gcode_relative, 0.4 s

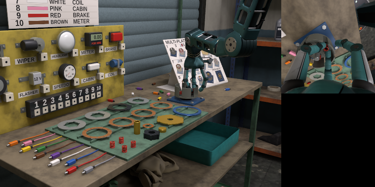R 419 -206 68, -10 4 -99, -49 87 9, 26, tips 0 -16 153, 27 15 152, -15 9 155. Base. Camera -205 1055 414, 57 -78 -26, -80 -60 1

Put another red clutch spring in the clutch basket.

G91 G1 X-0.1 Y-0.1 Z-4.3 A0.0 B0.0 C0.0 S11.3
